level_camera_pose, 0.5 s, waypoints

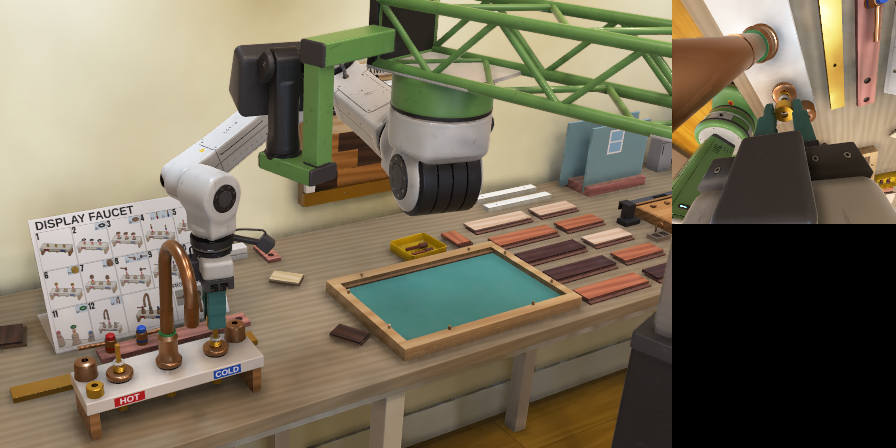R -180 735 1235, 0 100 0, -33 0 94, 26. Base. Camera 1670, 1 41 91, 100 -3 0
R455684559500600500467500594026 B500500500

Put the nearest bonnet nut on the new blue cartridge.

R455686559500600500467500594000
